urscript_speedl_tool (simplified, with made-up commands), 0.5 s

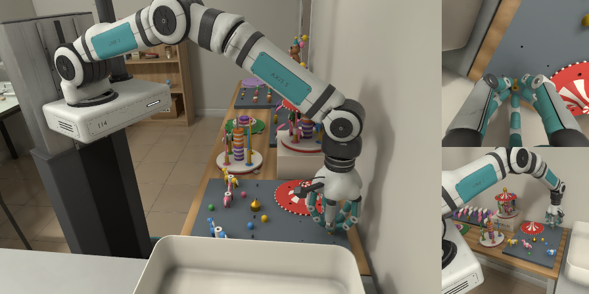R 222 498 552, 0 100 0, 49 0 87, 22, tips 0 -19 147, 18 -6 147, 11 15 146, -11 16 146, -18 -6 147. Base. Camera 533, -3 46 89, 100 7 0

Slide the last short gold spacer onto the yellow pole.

speedl(in_tool([-0.001, 0.000, 0.012, 0.00, 0.00, 0.00]), a=5)
rq_move(255)
set_thumb([0.000, 0.012, 0.000])
set_index([-0.014, 0.005, 0.000])
set_middle([-0.006, -0.008, 0.000])
set_ring([0.004, -0.007, 0.000])
set_little([0.014, 0.005, 0.000])
set_base([0.000, 0.000, 0.000])
